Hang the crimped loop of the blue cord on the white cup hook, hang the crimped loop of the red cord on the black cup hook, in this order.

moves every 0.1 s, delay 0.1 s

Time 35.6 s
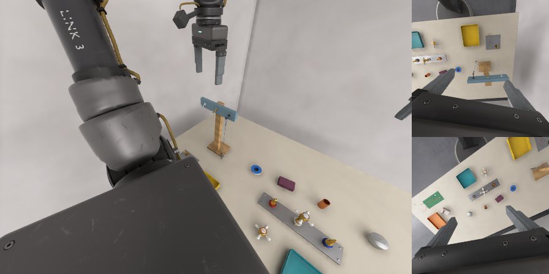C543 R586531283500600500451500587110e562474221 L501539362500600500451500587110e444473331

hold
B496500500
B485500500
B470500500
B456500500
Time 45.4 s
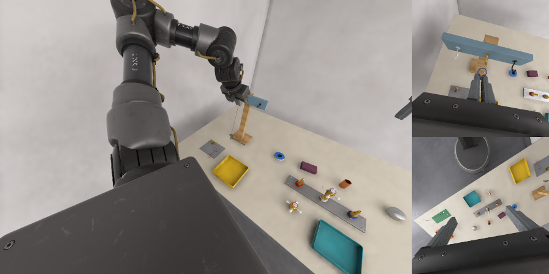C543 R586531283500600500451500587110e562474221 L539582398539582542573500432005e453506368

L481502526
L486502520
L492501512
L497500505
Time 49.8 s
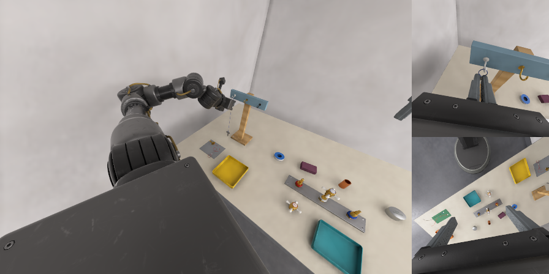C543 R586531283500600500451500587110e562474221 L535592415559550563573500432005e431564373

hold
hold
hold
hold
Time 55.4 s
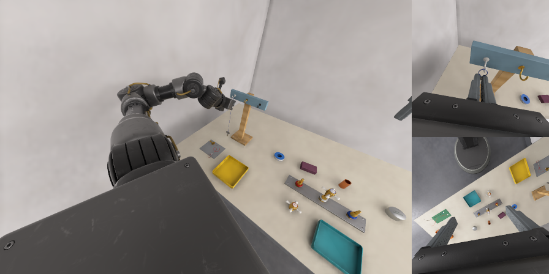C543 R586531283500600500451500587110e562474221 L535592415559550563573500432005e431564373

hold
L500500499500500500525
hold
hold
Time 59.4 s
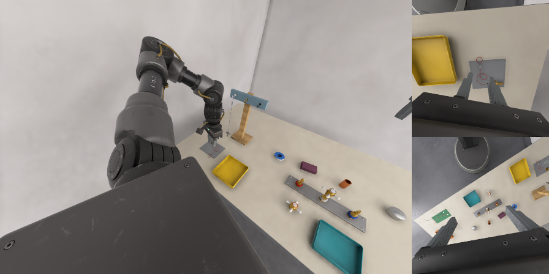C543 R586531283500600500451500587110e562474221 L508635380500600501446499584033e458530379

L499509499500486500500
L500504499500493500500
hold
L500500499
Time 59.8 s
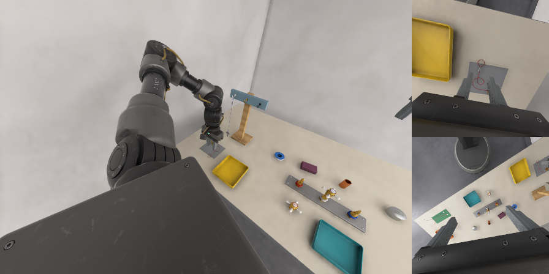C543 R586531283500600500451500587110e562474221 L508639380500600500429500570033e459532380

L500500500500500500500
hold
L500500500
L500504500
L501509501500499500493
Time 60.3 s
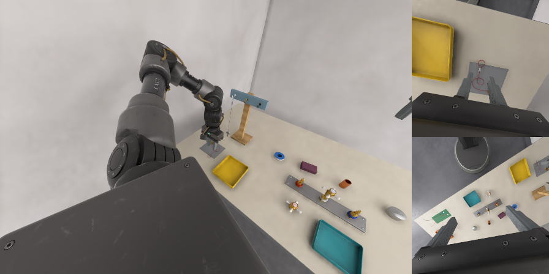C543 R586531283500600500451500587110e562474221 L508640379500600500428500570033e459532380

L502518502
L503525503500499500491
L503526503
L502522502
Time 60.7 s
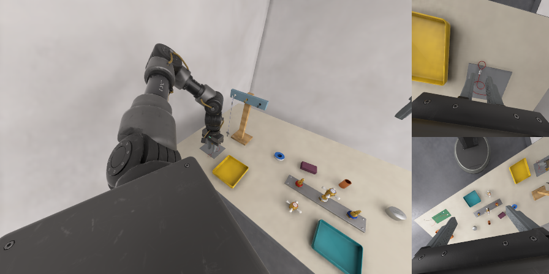C543 R586531283500600500451500587110e562474221 L509647380500600500428500569024e463535381

L501516501
L500512500
L500509499e506503501
L500508499500499500500e509498500
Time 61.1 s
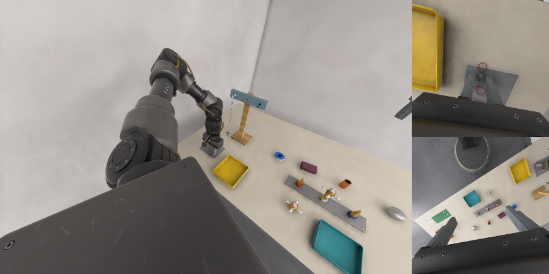C543 R586531283500600500451500587110e562474221 L509654381500600500427500569024e467538382

hold
hold
hold
hold
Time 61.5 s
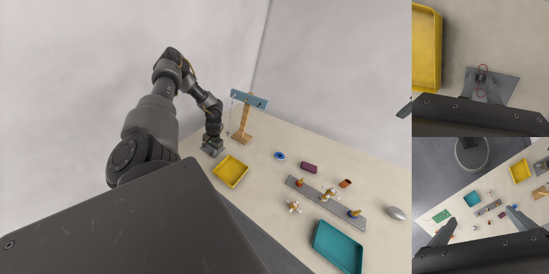C543 R586530283500600500451500587110e561474222 L509654381500600500427500568024e469537382

hold
L500500500
L500499500500500500476
hold
hold
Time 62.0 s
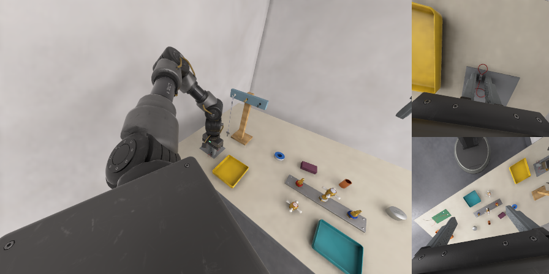C543 R586530283500600500451500587110e561474222 L509654381500600500427500568012e469537381

L500499500
hold
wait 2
L500496500
L500490499
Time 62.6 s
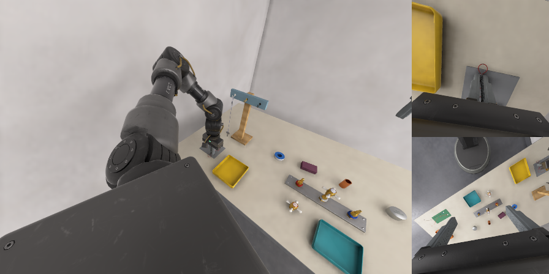C543 R586530283500600500451500587110e561474222 L509654381500600500427500568005e469537381

L500481500
L500474502500502500500
L499468509501506500500
L499464516501512500500
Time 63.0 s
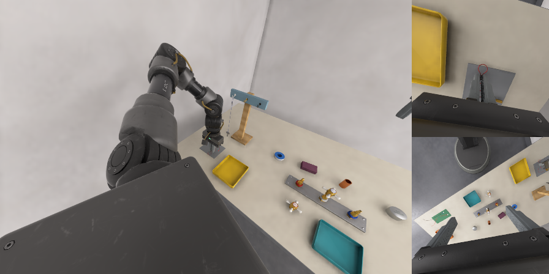C543 R586530283500600500451500587110e561474222 L509648381500600500427500569005e466534381

L498460526501519500500
L498457533501525500500
L497455538502530499500
L497454538503533499500
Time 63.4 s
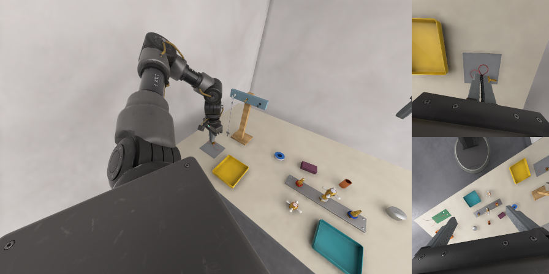C543 R586530283500600500451500587110e561474222 L508633390501600501445500584005e459526378

L497455534503535499500
L498456528504535500500
L499458518505536500500
L499459508505536500500
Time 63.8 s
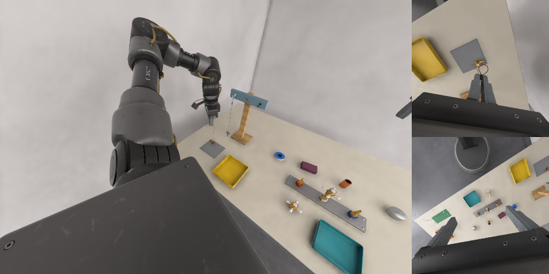C543 R586530283500600500451500587110e561474221 L507615403504600503488497599005e456517374

L499460501506535499500
L499462499507534499500
L500466498508535499500
L500470499509535499500
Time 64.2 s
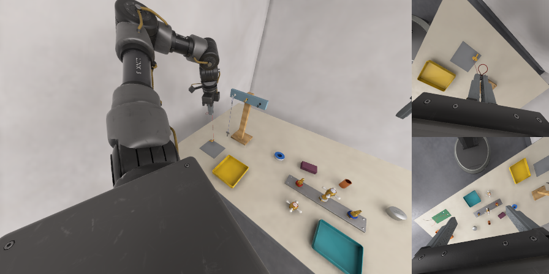C543 R586530283500600500451500587110e561474222 L507600406508599509534489593005e451508369

L501476498510534499500
L502481498511533499500
L506484495512533500500
L511486494513533500500
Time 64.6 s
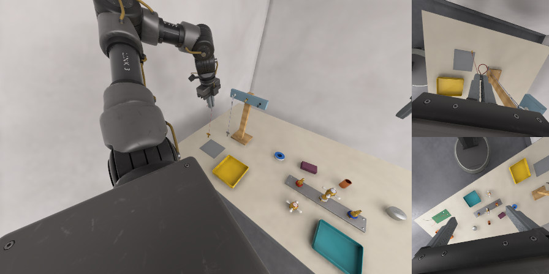C543 R586530283500600500451500587110e561474222 L507590405516597517572477566005e444503364

L518486491515532501500
L523488489515532501500
L529488486516531502500
L534489484517531502500
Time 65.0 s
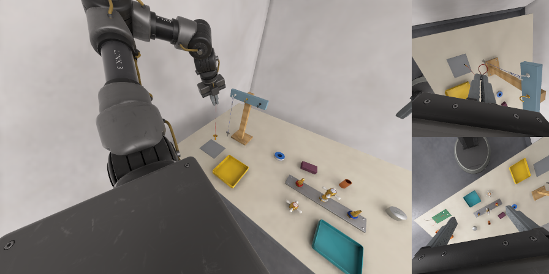C543 R586530283500600500451500587110e561474222 L513584402524594526592470524005e442500361

L538491482519530502500
L541492481520529503500
L544493480520528503500
L546494480520526503500
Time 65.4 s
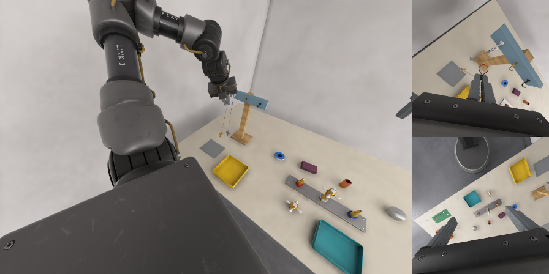C543 R586530283500600500451500587110e561474222 L527581395533587537594473478005e448496360

L546496480519523504500
L543497481518520504500e542492502
L536498484516517503500e534500506
L529499488513513502500e525506508
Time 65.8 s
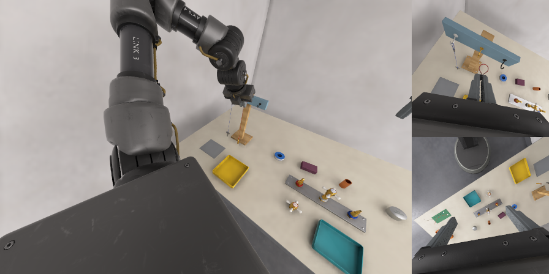C543 R586530283500600500451500587110e561474222 L545579388542578546582489444005e464491359

L519500492509508501500e518507506
L512500494505505501500e511506505
hold
hold
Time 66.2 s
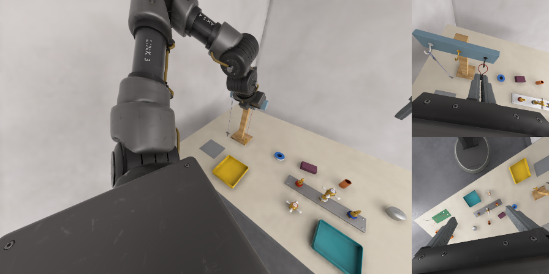C543 R586531283500600500451500587110e562474221 L553579384547572551574499433005e472493362

L500500500
hold
L500500500
hold
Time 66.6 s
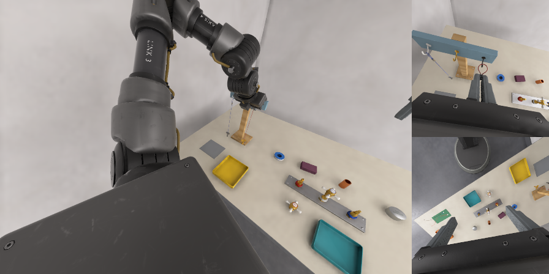C543 R586531283500600500451500587110e562474221 L554579384547572551573500432005e472493362

hold
hold
hold
hold
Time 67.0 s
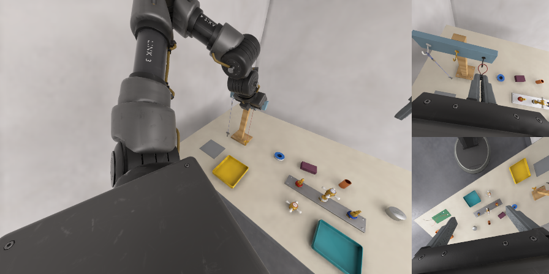C543 R586531283500600500451500587110e562474221 L554579384547572551574500432005e472493362

hold
hold
hold
hold
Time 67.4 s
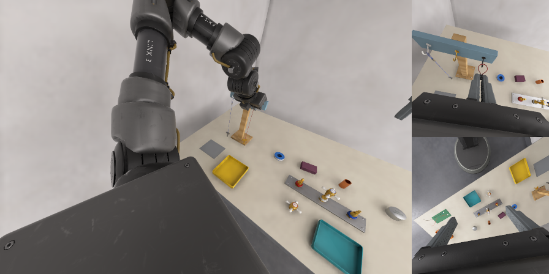C543 R586531283500600500451500587110e562474221 L554579384547572551574500432005e472493362

hold
hold
hold
L501501500501500499500
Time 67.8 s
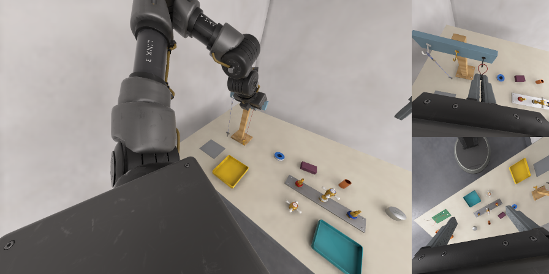C543 R586531283500600500451500587110e562474221 L554579384547572551574500432005e472493362

L502502501503500497500
L503504503505500495500
L504506505507500494500
L505508506508500493500
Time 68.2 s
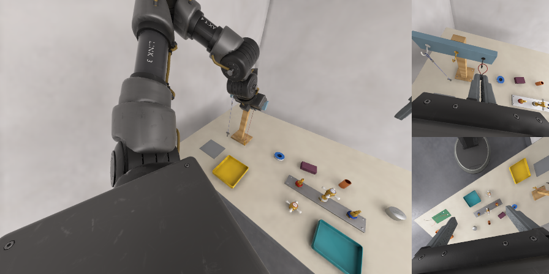C543 R586531283500600500451500587110e562474221 L555580384549569553574500432005e473495363

L505509506508500493500
L505510505506500494500
L503510503504500496500
L503511502503500497500
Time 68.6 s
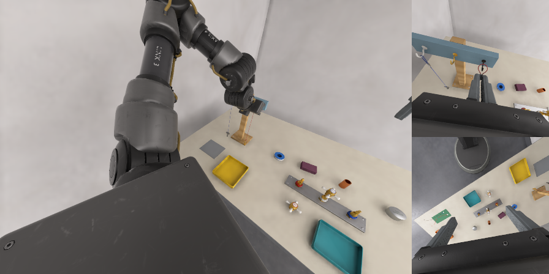C543 R586531283500600500451500587110e562474221 L556584387555559559574500432005e476499366

L502511501503501497500
L503511502504501497500
L503510503504500497500
L504509504503500497500
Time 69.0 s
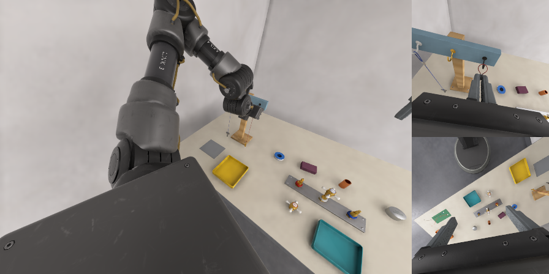C543 R586531283500600500451500587110e562474221 L557588388557554562573500432005e479504369

L505508504502500498500
L504507504
L503505504
hold
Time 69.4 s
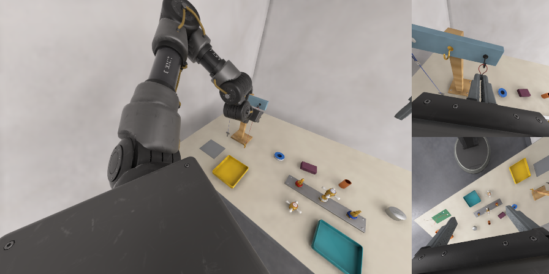C543 R586531283500600500451500587110e562474221 L559591389559551563573500432005e481508371

L501500501
hold
hold
hold
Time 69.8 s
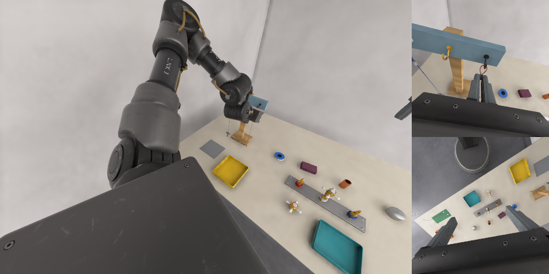C543 R586531283500600500451500587110e562474221 L560592390559550563573500432005e480509372

hold
hold
hold
hold
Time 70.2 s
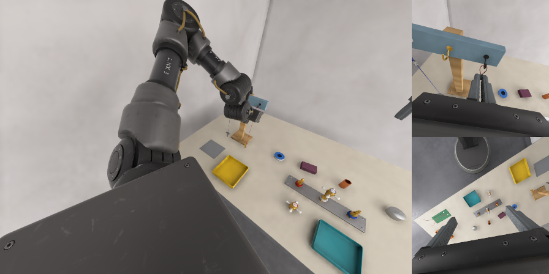C543 R586531283500600500451500587110e562474221 L560592390559550563573500432005e480509372

hold
hold
hold
hold
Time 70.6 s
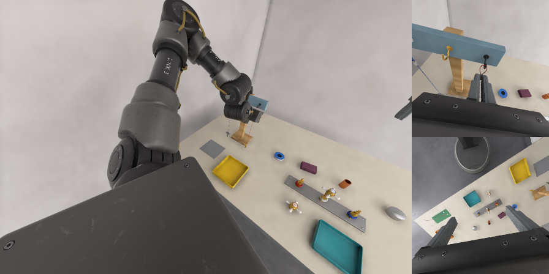C543 R586531283500600500451500587110e562474221 L560592390559550563573500432005e480509372

hold
hold
hold
hold
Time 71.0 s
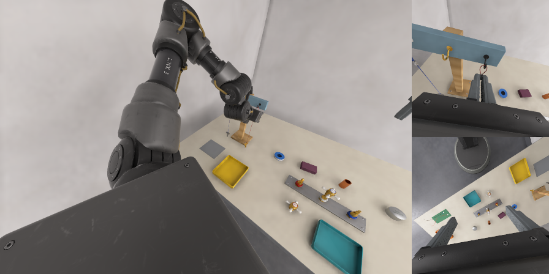C543 R586531283500600500451500587110e562474221 L560592390559550563573500432005e480509372

hold
hold
hold
hold
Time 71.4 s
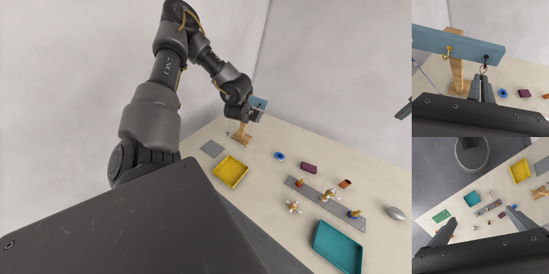C543 R586531283500600500451500587110e562474221 L560592390559550563573500432005e480509372

hold
hold
hold
hold
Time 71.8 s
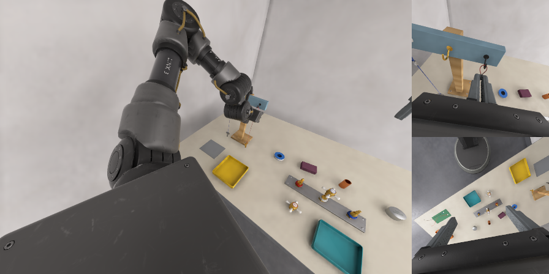C543 R586531283500600500451500587110e562474221 L560592390559550563573500432005e480509372

hold
hold
hold
hold
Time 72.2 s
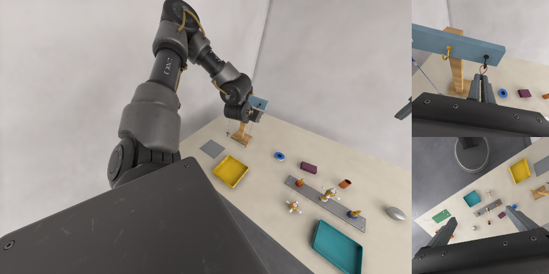C543 R586531283500600500451500587110e562474221 L560592390559550563573500432005e480509372

hold
L500500499500500500525
hold
hold
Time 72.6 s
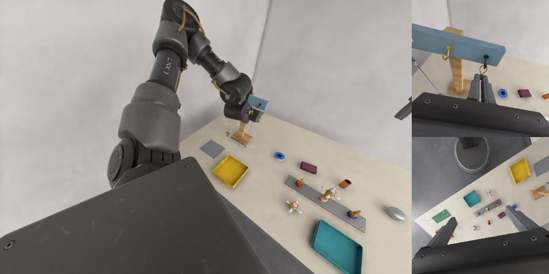C543 R586531283500600500451500587110e562474221 L560592390559550563573500432008e480509372

hold
hold
L497499497
L493497493499500501500
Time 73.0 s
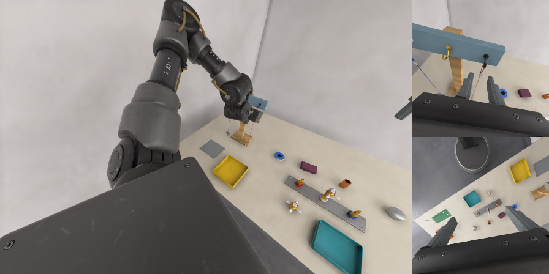C543 R586531283500600500451500587110e562474221 L560592390559551563573500432030e481509372

L488493487497500503500
L485488482495500504500
L482483479494500505500
L480478478493500506514
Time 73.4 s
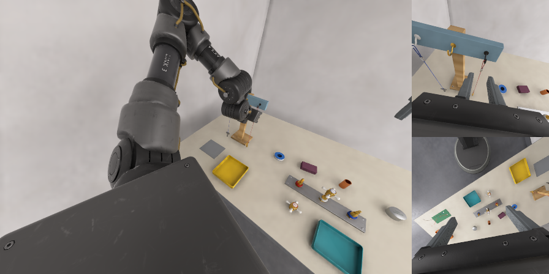C543 R586531283500600500451500587110e562474221 L556590385557554561573500432030e480504369

L480472478493500507500e479468478
L480468479493499508522e472474482
L483468482493499507500
L487473487494500506504
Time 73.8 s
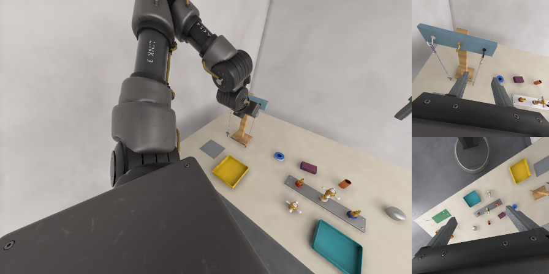C543 R586531283500600500451500587110e562474221 L548580377552564556573500432056e472493362

L493481491496500504500
L496488495
L499494498499500501500
hold
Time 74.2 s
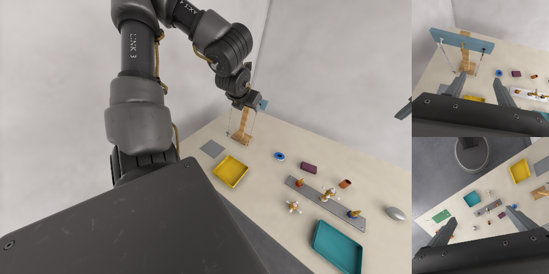C543 R586531283500600500451500587110e562474221 L544571373548570552573500432060e464488357

hold
hold
hold
hold
